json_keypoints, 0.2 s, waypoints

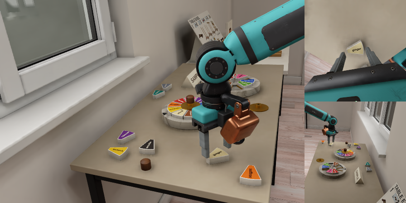R 584 64 40, 0 0 -100, -73 -69 0, 61. Camera 551 712 447, 26 -89 -38, -97 -24 -10
{"arm": {"points": [584.2, 64.3, 159.9, 613.6, 91.6, 39.8, 554.7, 36.1, 40.0]}}

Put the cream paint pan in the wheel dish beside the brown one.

{"arm": {"points": [584.4, 63.8, 153.8, 616.3, 94.8, 33.6, 550.9, 33.2, 34.0]}}
